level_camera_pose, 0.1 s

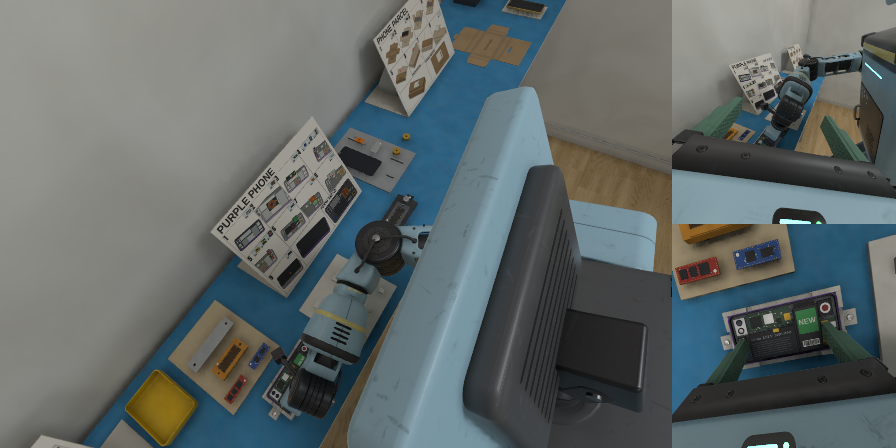R -179 879 76, -31 93 21, 54 -1 84, 101. L -168 572 -140, 17 16 97, 97 15 -19, 110. Base. Camera 1760, -9 87 49, 100 10 0
R455720269469593521554499584101 L458643215517516597597515481110 B500500500

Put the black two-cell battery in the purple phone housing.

R455720269469593521554499584098
